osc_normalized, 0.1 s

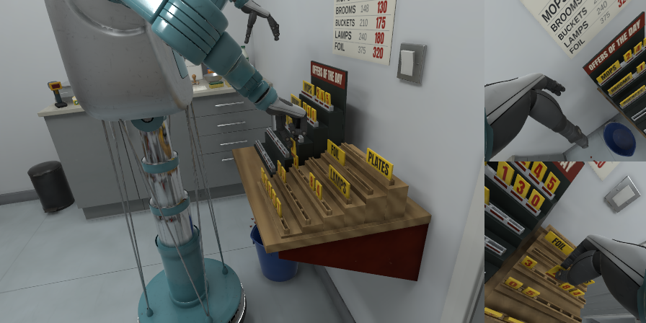R 401 -257 158, 8 -1 -100, 99 -10 8, 0, tips 15 36 125, 17 51 125, 7 44 66. L 432 221 398, 0 0 -100, -100 0 0, 96, tips 15 12 123, 21 -106 124, 4 -106 125. Base. Camera 164 -1015 479, 11 90 -42, 98 -16 -9

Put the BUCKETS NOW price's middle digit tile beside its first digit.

[0.043, 0.133, 0.022, 0.000, 0.000, 0.000, 1.00, 0.000, 0.000, 0.000, 0.000, 0.000, 0.000, 0.000, 0.000, 0.000, 0.000, 0.000, 0.000, 0.000, 0.000, 0.000, -1.00, 0.000, 0.000, 0.000, 0.000, 0.000, 0.000, 0.000, 0.000, 0.000, 0.000, 0.000, 0.000]
